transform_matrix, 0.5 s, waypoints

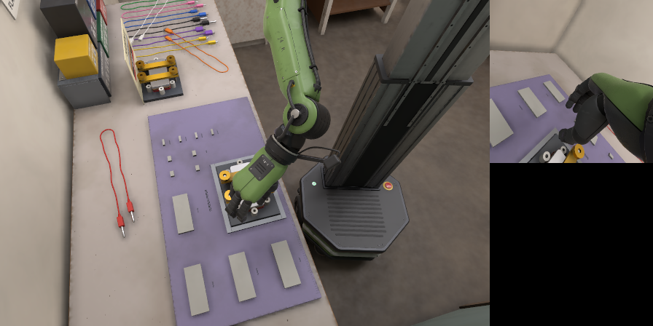R 364 -507 144, 10 -13 -99, 65 -74 17, 39, tips 15 18 124, 24 72 125, 6 72 125, -10 41 66. Base. Camera 601 -513 728, -51 -1 -86, -3 100 1
matrix: 0.751 0.652 0.101 0.364 0.660 -0.739 -0.135 -0.507 -0.013 0.168 -0.986 0.144; gripper: 0.039; thumb: 0.015 0.018 0.124; index: 0.024 0.072 0.125; middle: 0.006 0.072 0.125; ring: -0.010 0.041 0.066
base: 0.000 0.000 0.000

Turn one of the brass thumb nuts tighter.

matrix: 0.321 0.947 0.023 0.287 0.947 -0.321 -0.004 -0.465 0.003 0.023 -1.000 0.098; gripper: 0.035; thumb: 0.014 0.021 0.124; index: 0.024 0.073 0.125
